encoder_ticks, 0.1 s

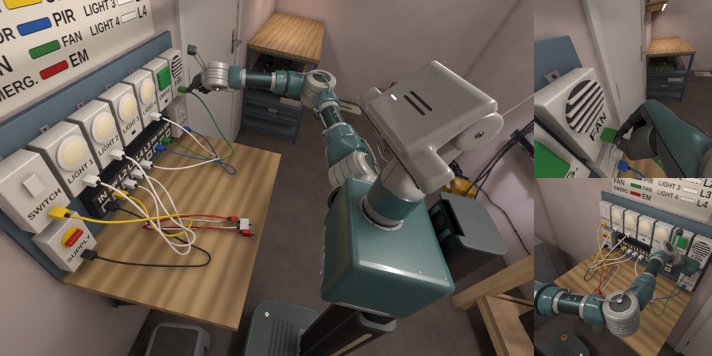R joints 118 70 -120 85 -133 64 -48, 646 -543 251, 70 -1 -71, -1 -100 0, 0, tips 14 41 124, 16 56 126, 6 43 69, -10 41 61, -21 40 55. Torso joints 696. Base. Camera 254 312 738, 3 -71 -71, -97 -18 15
3391,2844,688,3010,539,2778,1502,0,14,41,124,16,56,126,6,43,69,-10,41,61,-21,40,55,696,0,0,2048

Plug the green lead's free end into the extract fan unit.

3389,2844,688,3009,538,2771,1501,0,15,45,122,17,46,123,6,43,69,-10,40,61,-21,40,55,696,0,0,2048
